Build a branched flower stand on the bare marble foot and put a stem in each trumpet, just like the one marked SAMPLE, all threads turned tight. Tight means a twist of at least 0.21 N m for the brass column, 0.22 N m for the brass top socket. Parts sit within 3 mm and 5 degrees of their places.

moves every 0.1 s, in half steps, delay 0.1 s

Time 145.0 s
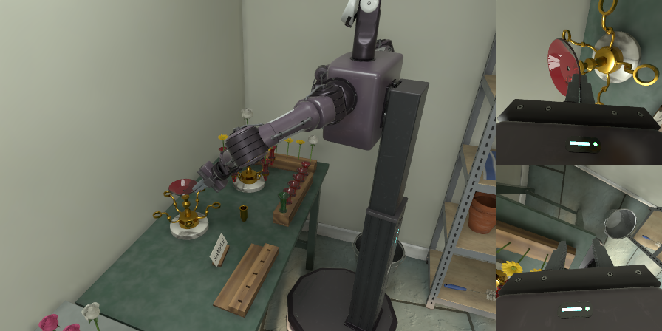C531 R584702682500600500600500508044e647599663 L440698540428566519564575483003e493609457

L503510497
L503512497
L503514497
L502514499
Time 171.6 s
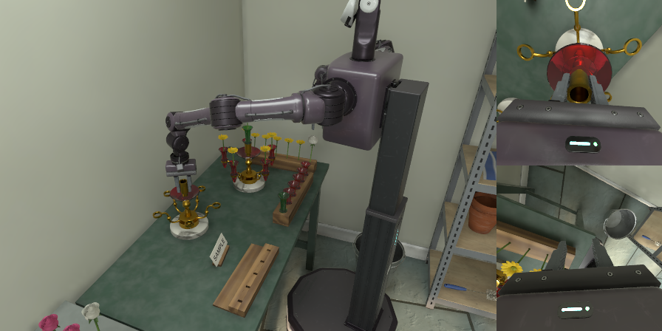C531 R584702682500600500600500508044e648600662 L429700542500600500400500502033e478600496

L502498499500608500500
L502498499500608500500
L502498499500608500500e500498511
L502498499500608500500e501506508
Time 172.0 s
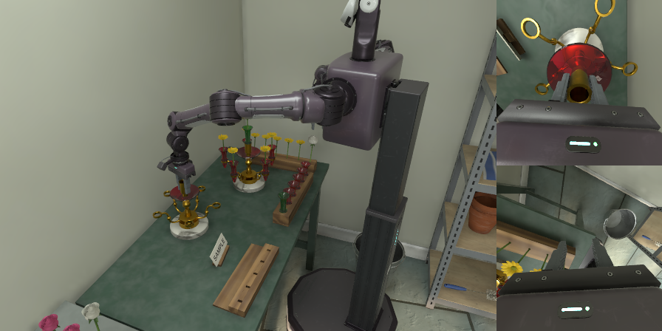C531 R584702682500600500600500508044e648599662 L428700543500600500443500582033e478597497

L502498499500608500500e501506508
L502498499500608500500
L502498499500608500500e499502509
L502498499500608500500e498508505
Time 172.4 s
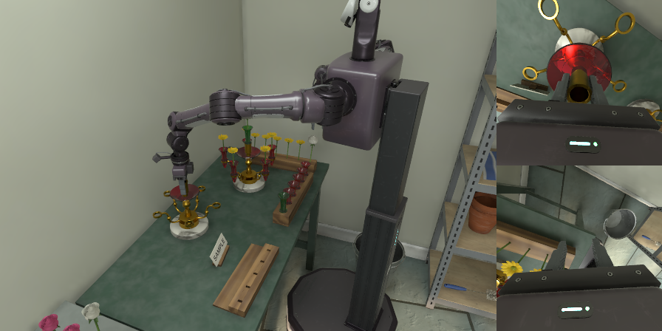C531 R584702682500600500600500508044e648599662 L428701543500600500522500597033e478597497

L501498497500608500500e498504507
L501498497500608500500e498504507
L501498497500608500500
L501498497498610501500e497502510
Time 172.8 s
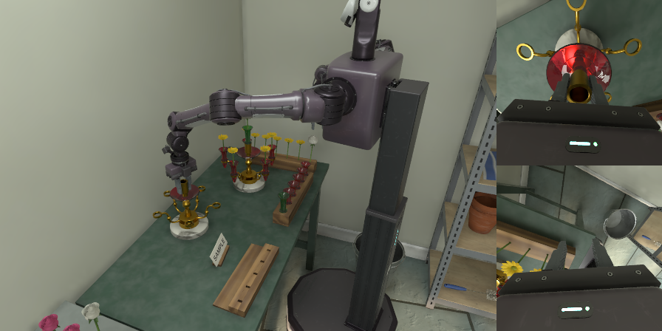C531 R584702682500600500600500508044e648599662 L428701543500600500581500558033e478597497

L501498497498608501500e501512508
L501498497500606500500
L501498497500608500500
L501498497500602500500
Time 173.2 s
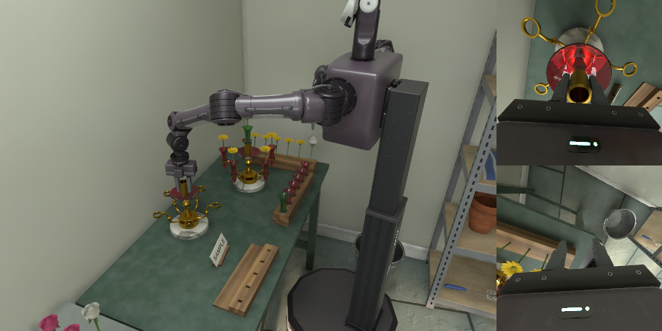C531 R584702682500600500600500508044e648600662 L429701543500600500595500468033e478596498

L501498497500562500500
hold
hold
L501498497500500500500
